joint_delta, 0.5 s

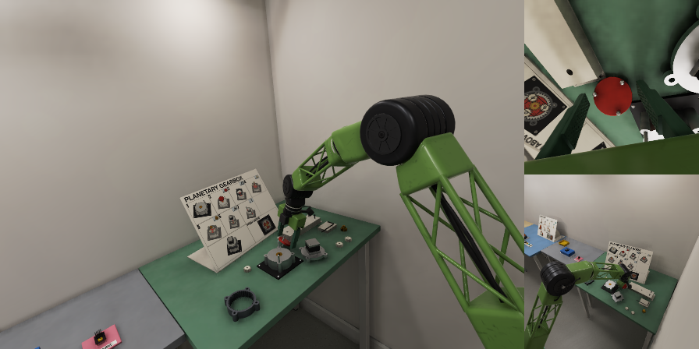R joints 9 30 94 14 43 72, 904 -99 27, 26 12 -96, -97 2 -26, 74. Torso joints 268. Camera 187 437 548, 81 -52 -26, -56 -82 -11

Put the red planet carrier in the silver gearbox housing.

R499503501501496499460
